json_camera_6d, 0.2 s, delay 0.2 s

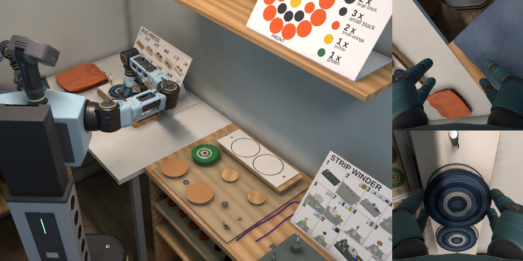R -290 -150 2063, -1 78 62, -78 39 -50, 101, tips 19 -58 131, 19 59 132, -19 60 132, -19 -59 132. L -708 -175 1960, 30 72 62, -95 22 21, 78, tips 19 47 131, 19 -47 131, -19 -47 131, -19 47 131. Base. Camera 1257, 1 -78 -63
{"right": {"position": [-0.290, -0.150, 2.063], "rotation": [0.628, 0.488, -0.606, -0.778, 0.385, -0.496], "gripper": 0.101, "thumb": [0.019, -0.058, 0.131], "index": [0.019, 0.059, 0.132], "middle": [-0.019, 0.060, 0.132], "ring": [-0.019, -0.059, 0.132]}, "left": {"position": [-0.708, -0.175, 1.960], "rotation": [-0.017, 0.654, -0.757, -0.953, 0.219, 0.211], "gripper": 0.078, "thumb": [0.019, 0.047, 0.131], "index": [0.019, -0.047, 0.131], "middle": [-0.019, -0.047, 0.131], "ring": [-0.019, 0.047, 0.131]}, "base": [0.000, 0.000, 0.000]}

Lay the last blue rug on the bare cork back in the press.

{"right": {"position": [-0.288, -0.138, 2.075], "rotation": [0.628, 0.488, -0.607, -0.778, 0.385, -0.496], "gripper": 0.086, "thumb": [0.019, -0.052, 0.133], "index": [0.019, 0.049, 0.134], "middle": [-0.019, 0.049, 0.134], "ring": [-0.019, -0.048, 0.134]}, "left": {"position": [-0.708, -0.175, 1.960], "rotation": [-0.017, 0.654, -0.756, -0.953, 0.218, 0.211], "gripper": 0.078, "thumb": [0.019, 0.048, 0.131], "index": [0.019, -0.046, 0.131], "middle": [-0.019, -0.047, 0.131], "ring": [-0.019, 0.047, 0.131]}, "base": [0.000, 0.000, 0.000]}
